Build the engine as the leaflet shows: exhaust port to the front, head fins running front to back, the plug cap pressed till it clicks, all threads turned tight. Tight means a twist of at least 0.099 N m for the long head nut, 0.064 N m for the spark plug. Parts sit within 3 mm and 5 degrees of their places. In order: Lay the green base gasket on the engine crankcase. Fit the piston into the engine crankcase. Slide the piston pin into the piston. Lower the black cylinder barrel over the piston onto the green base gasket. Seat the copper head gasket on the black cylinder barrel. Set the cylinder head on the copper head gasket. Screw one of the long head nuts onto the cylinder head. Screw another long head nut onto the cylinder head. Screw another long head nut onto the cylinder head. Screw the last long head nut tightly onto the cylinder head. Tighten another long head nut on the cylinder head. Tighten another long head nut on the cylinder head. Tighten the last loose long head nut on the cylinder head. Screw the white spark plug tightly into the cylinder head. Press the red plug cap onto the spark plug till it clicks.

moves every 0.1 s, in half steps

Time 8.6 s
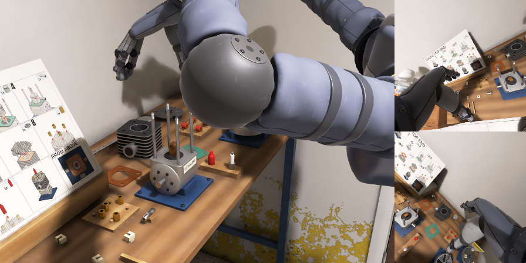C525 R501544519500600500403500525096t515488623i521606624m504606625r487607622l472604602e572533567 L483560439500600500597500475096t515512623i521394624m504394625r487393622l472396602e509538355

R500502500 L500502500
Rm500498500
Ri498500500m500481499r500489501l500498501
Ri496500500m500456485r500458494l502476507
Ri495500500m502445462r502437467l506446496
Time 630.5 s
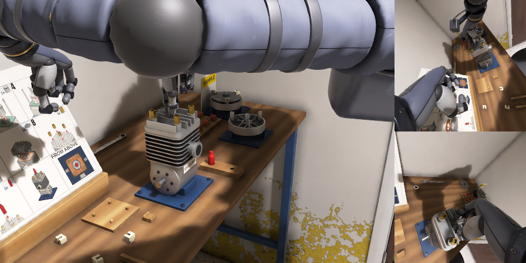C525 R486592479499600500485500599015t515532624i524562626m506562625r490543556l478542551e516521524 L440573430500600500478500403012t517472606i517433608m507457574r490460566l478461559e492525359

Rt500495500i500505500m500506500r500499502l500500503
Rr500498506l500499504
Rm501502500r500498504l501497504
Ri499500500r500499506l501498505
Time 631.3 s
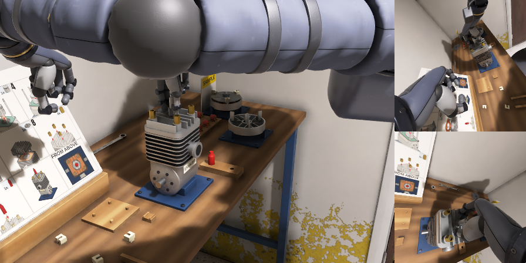C525 R486592478500600500442500581023t515528624i523566626m507566625r490540565l478539559e518518529 L439573430500600500478500403012t517472606i517433608m507457574r490460566l478461559e492525359

R503500503500386500500
R501500502500386500500e549474588
R499502502500384500500
R500502500500384500500e564486592
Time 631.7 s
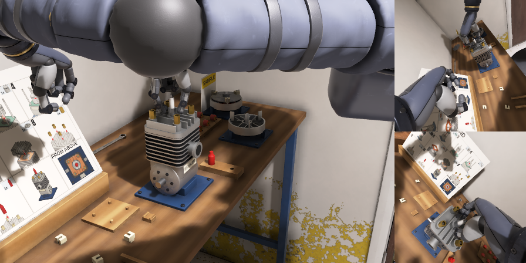C525 R486592479501600501400501509023t515528624i523566626m507566625r490540566l478539559e527513546 L439573430500600500478500403012t517472606i517433608m507457574r490460566l478461559e492525359

R502502501498390499500
R499500502498406499500e549482550
R498502501498422499500
R498502499498430499500e519450497
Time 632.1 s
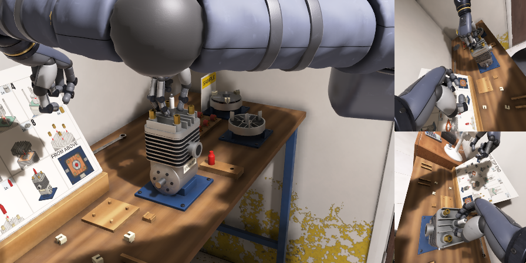C525 R486592479501600501417501445023t515528624i523566626m507566625r490540566l478539559e537510557 L440573430500600500478500403012t517472606i517433608m507457574r490460566l478461559e492525359

R498502499498440499500
R496500501499450502500
R498500499499456502500e504520516
R500502500500456500500
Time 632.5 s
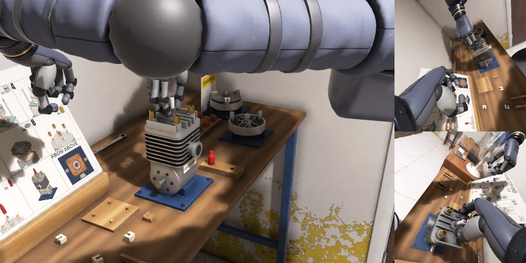C525 R486592479500600501442501418023t515528624i523566626m507566625r490540566l478539559e538506557 L439573429500600500478500403012t517472606i517433608m507457574r490460566l478461559e492525359

R501504502500456500500
R499504502498446499500
R500502500500434500500
R501502498500428500500
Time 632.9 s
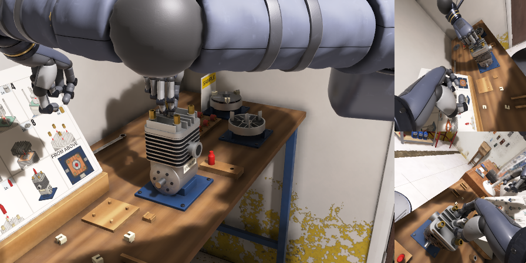C525 R486592479500600501481501402023t515528624i523566626m507566625r490540566l478539559e537522561 L440573430500600500478500403012t517472606i517433608m507457574r490460566l478461559e492525359

R501502498500416500500e468546473
R498504499500400500500
R499502498500388500500e441528428
R499502498500384500500
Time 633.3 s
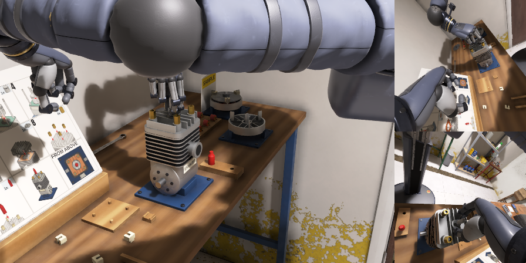C525 R485592479500600500553500415023t515528624i523566626m507566625r490540566l478539559e528531551 L439573430500600500478500403012t517472606i517433608m507457574r490460566l478461559e492525359

R501502498500384500500e444504408
R501504498502384501500
R500502500501384502500e458490408
R500502500501384502500
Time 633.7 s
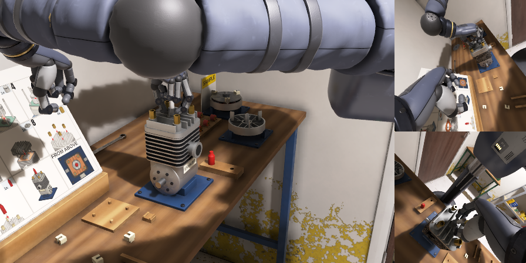C525 R486592478500600498599500485023t515528624i523566626m507566625r490540566l478539559e517533532 L439573430500600500478500403012t517472606i517433608m507457574r490460566l478461559e492525359

R499502502504410501500e479486439
R499502502504456501500
hold
R499502502502498501500 L501502502
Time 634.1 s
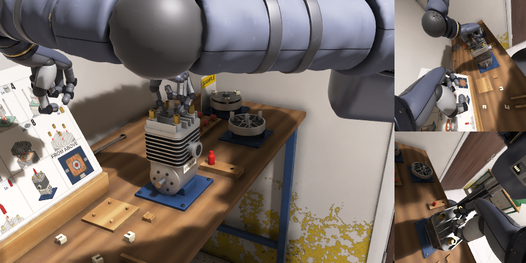C525 R486592479500600500599500515023t515528624i523566626m507566625r490540566l478539559e515532525 L440573430500600500478500403012t517472606i517433608m507457574r490460566l478461559e492525359

hold
hold
Rt500505500i500494500m500496500
hold
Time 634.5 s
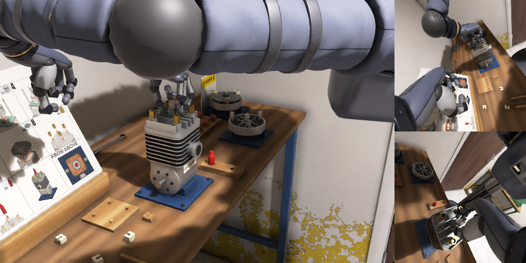C525 R485592478500600500599500516018t515530625i523563626m507564625r490540566l478539559e515531524 L440573430500600500478500403012t517472606i517433608m507457574r490460566l478461559e492525359

Rt500505500i500494500m500495500
Rt500505500i500498499m500495500
Rt500504500m500495500
Rt500500499m500495500
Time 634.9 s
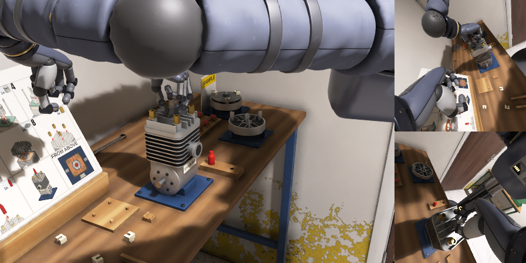C525 R486592479500600500599500516011t515534625i524561625m507559625r490540566l478539559e515531524 L440573430500600500478500403012t517472606i517433608m507457574r490460566l478461559e492525359

Rt500502499m499500500
Rt500507498i499496499m499498499
Rt501513496i499493498m499496497r500500497l501500498
Rt502516495i499492498m500494497
R500502500500526500500m500494497r500500497l501501497
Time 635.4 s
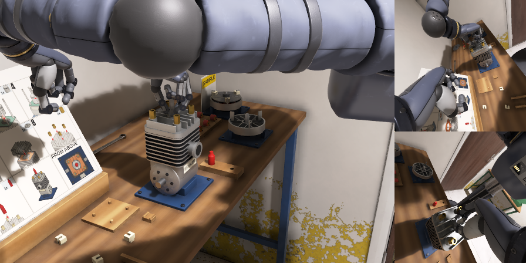C525 R485592478500600500599500514008t515536624i524561625m506558625r490540563l479539557e515532524 L439573430500600500478500403012t517472606i517433608m507457574r490460566l478461559e492525359

R499502502499572502500t502513496r500500497e515500545
R501502502499604502500i498492497l500500498
R501502502500614500500r500500497l500500498e537498586
R501502502498614499500l500500498
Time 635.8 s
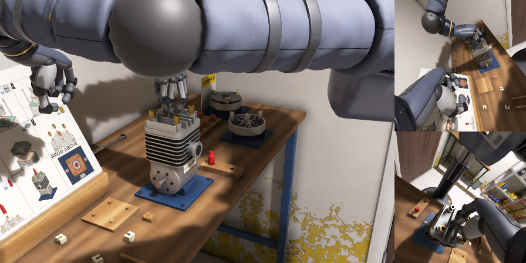C525 R485592479500600501582501442008t515536624i523561625m506557624r490540560l479540554e520533537 L439573430500600500478500403012t517472606i517433608m507457574r490460566l478461559e492525359

R502502501498614499500r500501497l500501498e555490596
R502502501499616502500
R502502501499616502500r500501498l500501498e563466581
R502502499498606501500
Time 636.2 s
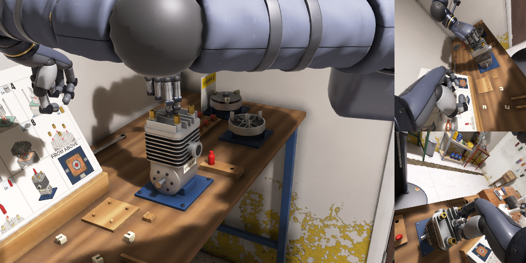C525 R485592479500600501510501401008t515536624i523560625m506557624r490541557l478541552e532529556 L440573430500600500478500403012t517472606i517433608m507457574r490460566l478461559e492525359

R502502499498590499500e542448538
R501502496498580499500r499501499l500501499
R501502496498570499500e519418499
R501502496499554502500
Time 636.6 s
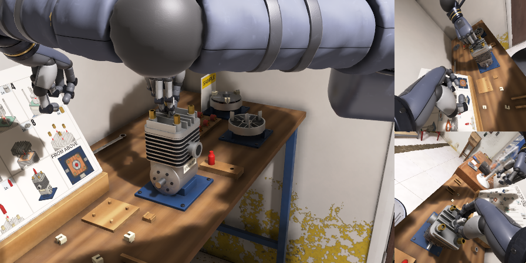C525 R486592480501600500455500411008t514535624i523560625m506557624r490542556l478542551e538516561 L440573430500600500478500403012t517472606i517433608m507457574r490460566l478461559e492525359

R501502496502544501500t502514495i499493498m500496499r500501499e499412465
R499502496502540501500
R501504496500540500500e498448468
R501504496500540500500e502488494
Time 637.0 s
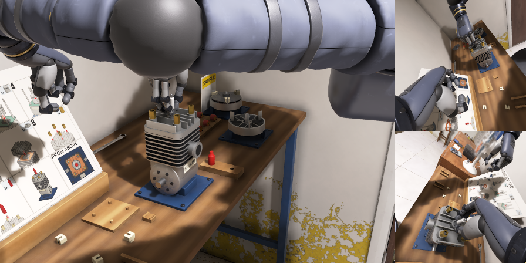C525 R486592479501600500431500428008t513535624i523559625m506557625r490543556l478542551e538501554 L440573430500600500477500403012t517472606i517433608m507457574r490460566l478461559e492525359

R501504496502548501500
R501504496502560501500t505515496m500496498r500501500
R499502496502568501500
R499502496502578501500e473520478
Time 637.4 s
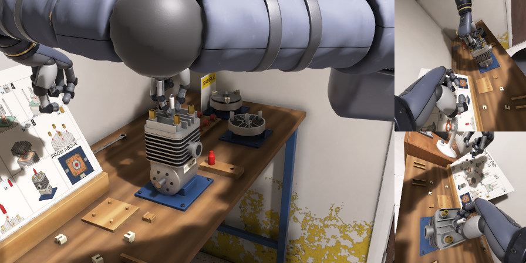C525 R486592479501600500406501466008t514535624i523560625m506557625r490543556l478542551e536507555 L440573430500600500478500403012t517472606i517433608m507457574r490460566l478461559e492525359

R499504496502596501500
R497504495502610501500e443504427
R497504495502614501500
R495504495504616501500e443510404
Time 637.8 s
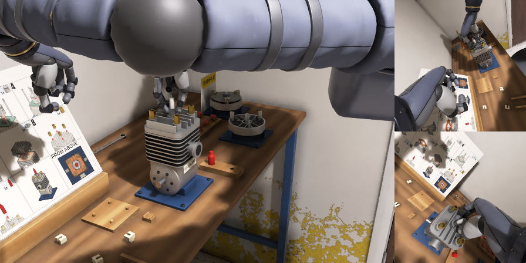C525 R486592479501600499410501543008t514535624i523560625m506557625r490543556l478542551e526510543 L440573430500600500478500403012t517472606i517433608m507457574r490460566l478461559e492525359

R495504495504616501500e452512408
R495502497502616501500
R495502497502616501500e469530432
R495504497502594499500
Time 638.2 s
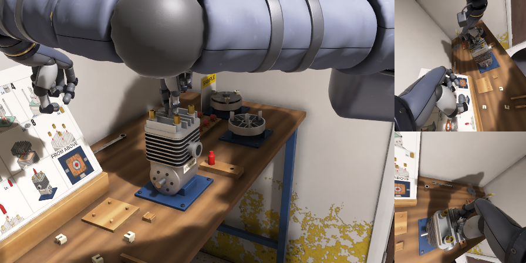C525 R486592479499600499472501596008t514536624i523560625m506558625r490543556l478542551e517515526 L440573430500600500478500403012t517472606i517433608m507457574r490460566l478461559e492525359

R496502499502550499500
R496502499
hold
hold
